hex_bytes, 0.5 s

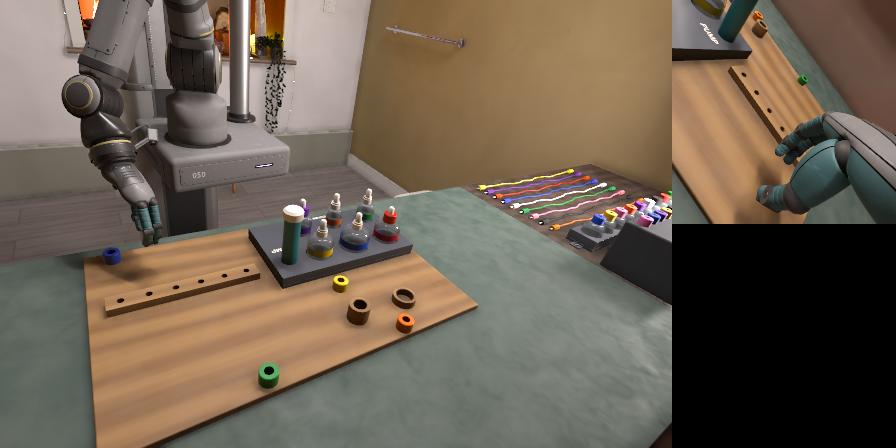R -269 368 522, 1 100 0, 70 0 -72, 35, tips 12 16 104, 17 63 105, 3 63 105. Base. Camera 1177, 7 51 86, 99 -13 0

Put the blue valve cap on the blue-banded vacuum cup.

6997108F27FD7F78C890D800800800800800800800800800800800800
